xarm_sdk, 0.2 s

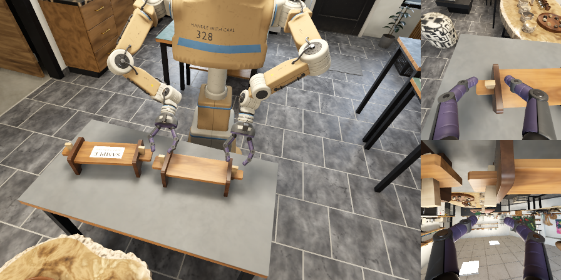R 493 -183 155, 90 -1 -44, 4 100 7, 49, tips 0 -33 146, 0 32 146. L 512 113 159, 73 -12 -68, -8 -99 9, 49, tips 0 33 146, 0 -32 147. Base. Camera 1085 25 872, -68 -2 -73, -9 99 5
right.set_servo_cartesian([493.1, -183.1, 155.1, 171.6, 63.7, 169.8])
right.set_gripper_position(329)
right.move_thumb(0.0, -33.4, 146.0)
right.move_index(0.0, 32.1, 146.3)
left.set_servo_cartesian([512.3, 112.8, 158.9, 172.7, -46.8, 1.0])
left.set_gripper_position(331)
left.move_thumb(0.0, 33.5, 146.5)
left.move_index(0.0, -32.2, 147.1)
base.move(0.0, 0.0, 0.0)

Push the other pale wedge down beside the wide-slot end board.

right.set_servo_cartesian([493.7, -183.6, 179.3, 171.5, 63.7, 169.8])
right.set_gripper_position(336)
right.move_thumb(0.0, -33.8, 145.9)
right.move_index(0.0, 32.9, 146.2)
left.set_servo_cartesian([512.6, 112.6, 192.4, 172.8, -46.8, 1.0])
left.set_gripper_position(339)
left.move_thumb(0.0, 34.0, 146.4)
left.move_index(0.0, -33.1, 147.0)
base.move(-0.1, 0.0, 0.0)
